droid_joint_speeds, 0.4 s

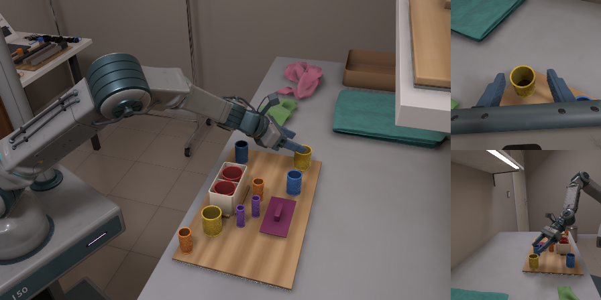R joints -37 51 41 94 -127 31 -70, 402 654 109, 47 69 -56, 82 -57 0, 63. Torso joints 480. Camera 877 -156 761, -55 60 -59, 76 65 -4

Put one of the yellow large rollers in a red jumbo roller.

[-0.09, 0.08, -0.07, -0.21, 0.08, -0.08, -0.13, 0.42, 0.000]
